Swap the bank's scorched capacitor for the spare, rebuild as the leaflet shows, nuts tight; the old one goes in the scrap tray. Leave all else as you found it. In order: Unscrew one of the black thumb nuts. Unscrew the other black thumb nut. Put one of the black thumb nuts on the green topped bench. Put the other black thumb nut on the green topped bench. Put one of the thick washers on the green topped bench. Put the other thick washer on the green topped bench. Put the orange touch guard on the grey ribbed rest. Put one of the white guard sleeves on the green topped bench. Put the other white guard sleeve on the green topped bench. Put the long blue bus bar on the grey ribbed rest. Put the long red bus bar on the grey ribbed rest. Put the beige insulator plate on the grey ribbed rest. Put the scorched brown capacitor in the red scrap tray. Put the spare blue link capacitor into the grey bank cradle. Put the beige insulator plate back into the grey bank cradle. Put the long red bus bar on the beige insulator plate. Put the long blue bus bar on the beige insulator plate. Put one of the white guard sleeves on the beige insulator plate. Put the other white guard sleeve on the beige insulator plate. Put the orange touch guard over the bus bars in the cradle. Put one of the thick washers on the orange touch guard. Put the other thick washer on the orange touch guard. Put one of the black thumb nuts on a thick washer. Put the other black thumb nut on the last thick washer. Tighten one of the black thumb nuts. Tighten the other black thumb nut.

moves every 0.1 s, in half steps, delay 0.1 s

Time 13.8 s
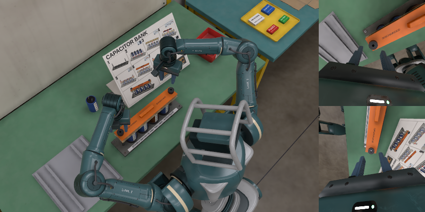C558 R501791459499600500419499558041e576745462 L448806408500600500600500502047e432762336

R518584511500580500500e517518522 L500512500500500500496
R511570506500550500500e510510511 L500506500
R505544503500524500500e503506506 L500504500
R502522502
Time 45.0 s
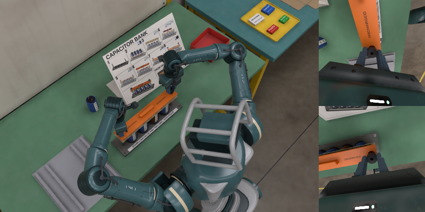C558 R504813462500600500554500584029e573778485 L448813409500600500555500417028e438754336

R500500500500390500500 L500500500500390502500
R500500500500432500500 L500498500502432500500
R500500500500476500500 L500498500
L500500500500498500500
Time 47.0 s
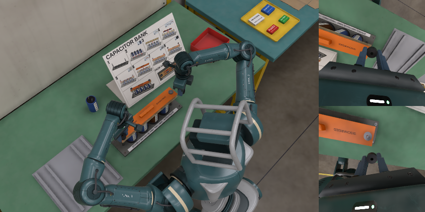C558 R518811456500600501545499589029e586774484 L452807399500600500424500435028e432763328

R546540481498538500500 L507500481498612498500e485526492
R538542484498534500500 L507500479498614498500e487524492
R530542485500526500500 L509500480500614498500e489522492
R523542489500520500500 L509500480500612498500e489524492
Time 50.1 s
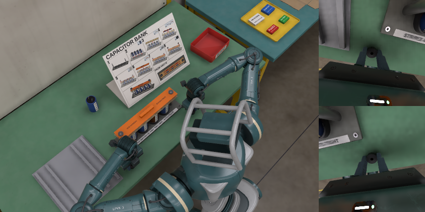C558 R529845452500600500571500570030e595789488 L459846383500600500571500570028e421797319

hold
hold
R500496500 L500496500
R500484500 L500484500
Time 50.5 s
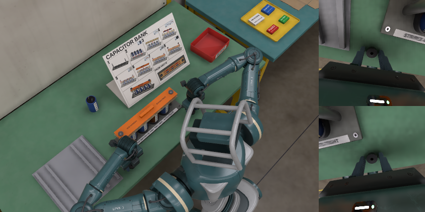C558 R529845452500600500571500570040e595789488 L459846383500600500571500570040e421797319

R500468500 L500466500
R500444500 L500442502
R500422500500500500496 L500422502500500500495
R498414500 L500414502
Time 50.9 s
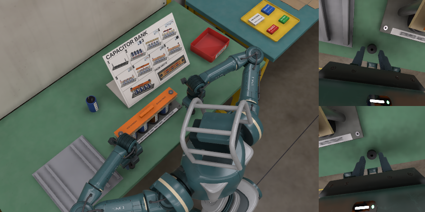C558 R529836452500600500571500570040e596785486 L459836383500600500571500570040e422792320

R492414503500500500496e492460489 L495414507500500500497
R472414512e474456490 L488414528
R449418524e452460493 L479418552e507450549
R424434536e432466494 L471434577498500500500e511444561
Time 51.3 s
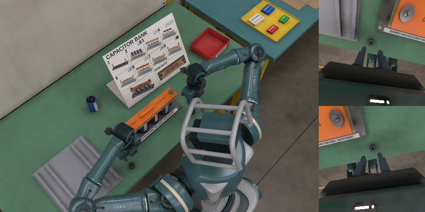C558 R525816453499600500571500570035e590776484 L457817387500600501571499570034e423783326

R411454540e422472493 L465456592e516446566
R415482537e428486495 L466484586e515462558
R432506530e443498498 L472506567e509484545
R460522518 L484520539
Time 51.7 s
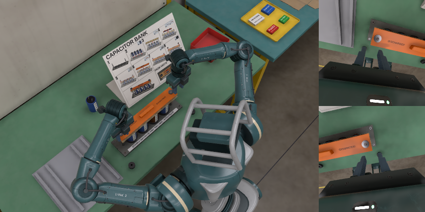C558 R507808461500600500571500570035e575773483 L450809405500600499571500570034e425775339

R483528507 L492526517
R494520501 L499520506
R498508500500500500500
hold
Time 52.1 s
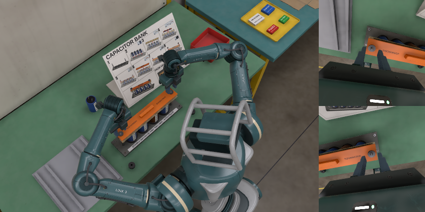C558 R504812462500600500571500570035e574774484 L448813409500600500571500570034e425776341

hold
R500514500 L500512498
R498526500 L500524498
R498526500 L500526500
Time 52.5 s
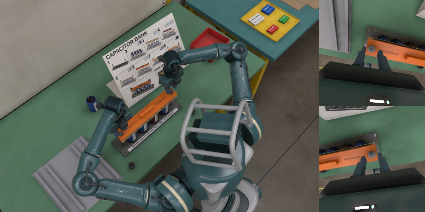C558 R504814462500600500571500570035e574775484 L448815409500600500571500570034e424778340

R500520500 L500520500
R502512500 L500512500
hold
hold
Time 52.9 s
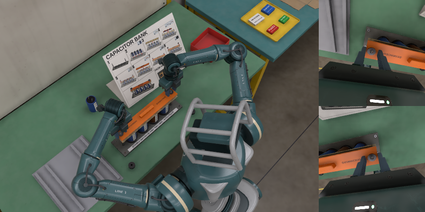C558 R503818462499600500571500570035e574776485 L448818409500600501571499570033e424779340

R500504502500500498466 L500508500498500500466
hold
hold
hold
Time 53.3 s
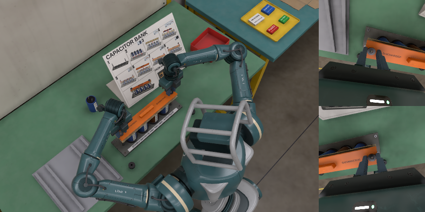C558 R503818462500600500571500570023e574777485 L448818409501600501571499570023e424779340

hold
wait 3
R500488502 L500490500
R500470500 L500472500
R501456496 L502456498
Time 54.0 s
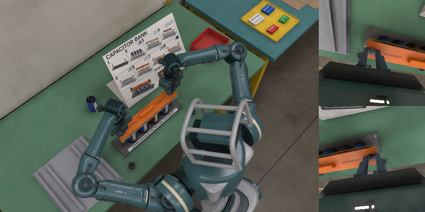C558 R503816463500600500571500570023e573775484 L448816409500600500571500570022e424778341

R509456491e504474489 L507454493
R524478472 L527476478
R541506451 L546506459e502492473
R555542433 L562540442e496504462
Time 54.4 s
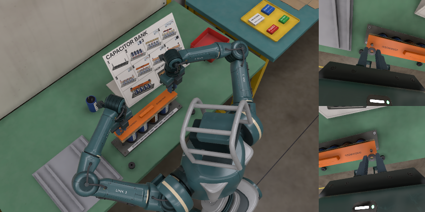C558 R507810458500600500571500570023e577772483 L453810406500600500571500570022e426775338

R562568426 L571566435e492514463
R552582440 L561582446
R536588458 L541588464500500498500
R517592479 L519592481
